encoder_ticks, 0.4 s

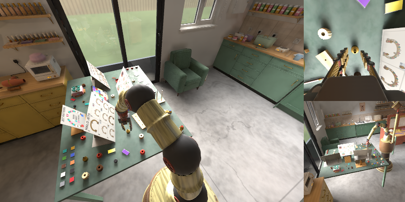R joints -14 25 36 82 0 36 -152, 610 147 74, 0 0 -100, 23 97 0, 44. Torso joints 277. Base. Camera 53 161 950, 64 -29 -72, -41 -91 0
1886,2332,2461,2982,2044,2460,320,44,277,0,0,2048

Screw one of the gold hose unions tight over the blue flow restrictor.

1884,2355,2468,2970,2043,2441,323,44,277,0,0,2048
